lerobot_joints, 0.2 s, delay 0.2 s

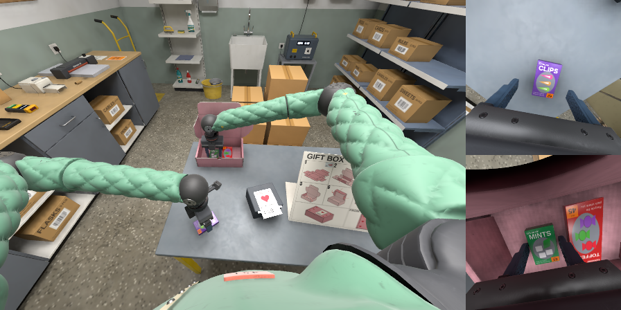R joints 83 31 -106 99 -100 71 -96, 753 -57 19, 0 0 -100, -24 -97 0, 58. L joints 74 34 -105 140 62 -86 38, 398 37 60, 0 0 -100, -94 -33 0, 95. Torso joints 716. Base. Head -13 47. Camera 142 -18 674, 66 -16 -74, -23 -97 0
{"right_j1.pos": 83.2, "right_j2.pos": 30.8, "right_j3.pos": -106.1, "right_j4.pos": 98.6, "right_j5.pos": -99.6, "right_j6.pos": 71.3, "right_j7.pos": -95.7, "right_grip.pos": 53, "left_j1.pos": 74.1, "left_j2.pos": 34.2, "left_j3.pos": -104.9, "left_j4.pos": 140.4, "left_j5.pos": 62.4, "left_j6.pos": -85.9, "left_j7.pos": 38.4, "left_grip.pos": 87, "t1.pos": 715.8, "forward.pos": 0.0, "left.pos": 0.0, "turn_left.pos": 0.0, "pan.pos": -13.4, "tilt.pos": 47.0}

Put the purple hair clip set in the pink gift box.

{"right_j1.pos": 83.8, "right_j2.pos": 31.1, "right_j3.pos": -105.7, "right_j4.pos": 99.2, "right_j5.pos": -99.0, "right_j6.pos": 72.0, "right_j7.pos": -95.6, "right_grip.pos": 58, "left_j1.pos": 74.1, "left_j2.pos": 34.2, "left_j3.pos": -104.9, "left_j4.pos": 140.4, "left_j5.pos": 62.4, "left_j6.pos": -85.9, "left_j7.pos": 38.4, "left_grip.pos": 87, "t1.pos": 715.9, "forward.pos": 0.0, "left.pos": 0.0, "turn_left.pos": 0.0, "pan.pos": -13.4, "tilt.pos": 47.0}
